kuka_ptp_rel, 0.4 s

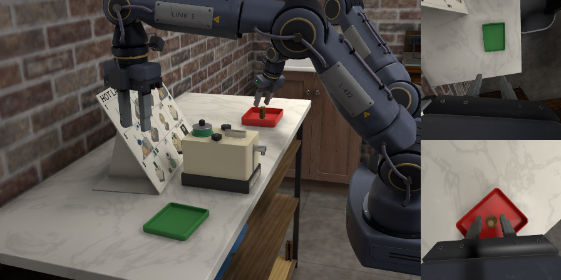R joints 21 37 -21 74 -6 35 3, 545 -576 71, 34 -26 -91, -61 -79 0, 40. L joints -3 38 -14 42 -11 97 -115, 577 334 272, 0 0 -100, -97 26 0, 39. Torso joints 511. Base. Camera 132 1123 555, 32 -88 -34, -94 -34 -3

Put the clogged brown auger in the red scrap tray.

R: PTP_REL {A1 -7.79, A2 -12.57, A3 -3.69, A4 9.01, A5 -4.87, A6 4.40, A7 3.57}
L: PTP_REL {A1 0.00, A2 0.06, A3 0.00, A4 -0.11, A5 0.00, A6 0.06, A7 0.00}
